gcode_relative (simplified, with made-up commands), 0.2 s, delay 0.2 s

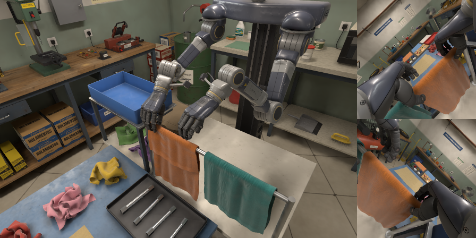R 667 -32 332, 21 7 -98, 92 31 22, 18, tips 16 30 125, 21 64 126, 4 61 126, -13 57 122, -27 55 109. L 632 121 369, 25 -5 -97, -95 19 -26, 54, tips 15 -12 125, 21 -81 126, 4 -81 125, -13 -82 121, -28 -84 109. Base. Camera 1056 517 845, -55 -59 -58, -71 71 -5

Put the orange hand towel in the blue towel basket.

T1 G91 G1 X0.0 Y0.0 Z0.0 A0.0 B0.0 C0.0 S2.7
T2 G91 G1 X6.3 Y0.3 Z-8.2 A0.2 B0.9 C0.0 S54.4
